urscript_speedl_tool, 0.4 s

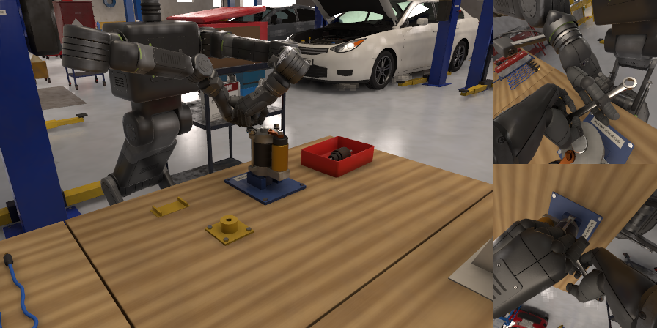R 19 288 1104, 90 19 40, -18 98 -7, 16, tips 15 32 124, 24 63 125, 6 63 125, -10 41 64, -21 39 59. L 1 320 1043, -7 95 30, 97 0 23, 3, tips 18 -33 107, 19 -58 108, 6 -44 66, -10 -41 59, -22 -41 53. Base. Camera 1312, -1 39 92, 100 2 0

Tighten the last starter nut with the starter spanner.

speedl(in_tool([-0.010, 0.002, -0.007, 0.02, 0.09, -0.01]), a=5) # right
rq_move(204) # right
set_thumb([0.000, 0.000, 0.000]) # right
set_index([0.000, 0.000, 0.000]) # right
set_middle([0.000, 0.000, 0.000]) # right
set_ring([-0.001, -0.003, 0.008]) # right
set_little([0.000, 0.000, 0.000]) # right
speedl(in_tool([0.001, 0.000, -0.004, -0.02, -0.06, 0.00]), a=5) # left
rq_move(255) # left
set_thumb([0.000, 0.000, 0.000]) # left
set_index([0.000, 0.000, 0.000]) # left
set_middle([0.000, 0.000, 0.000]) # left
set_ring([-0.002, -0.002, -0.003]) # left
set_little([0.000, 0.000, 0.000]) # left
set_base([0.000, 0.000, 0.000])
